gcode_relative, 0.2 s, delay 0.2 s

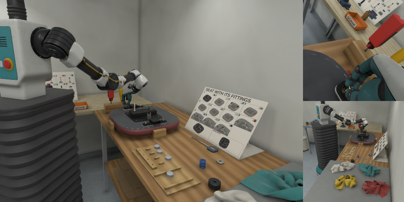R 595 -197 78, 0 10 -100, 26 96 9, 2, tips 15 38 124, 24 55 126, 6 55 125, -10 41 61, -21 40 55. Base. Camera -635 -788 473, 92 30 -26, 31 -95 2

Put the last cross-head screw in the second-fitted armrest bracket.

G91 G1 X-0.3 Y-0.2 Z-1.9 A-0.2 B-0.1 C0.0 S0.0
